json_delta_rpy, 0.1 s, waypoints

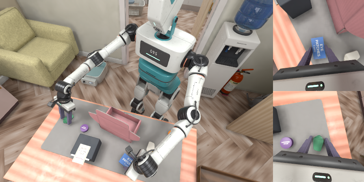R 703 -246 26, 34 2 -94, 6 -100 0, 57. L 639 231 27, 2 -34 -94, -100 -7 0, 54. Base. Camera 749 324 875, -49 -35 -80, -62 78 4

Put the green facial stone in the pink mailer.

{"right": {"position": {"x": 0.2, "y": -0.3, "z": 0.4}, "rotation": {"roll": 0.1, "pitch": -0.4, "yaw": 0.1}, "grip": 0.42}, "left": {"position": {"x": 0.0, "y": -0.2, "z": 0.2}, "rotation": {"roll": -0.1, "pitch": 0.0, "yaw": -0.6}, "grip": 0.40}, "base": {"forward": -0.1, "left": -0.1, "turn_left": 0.0}}
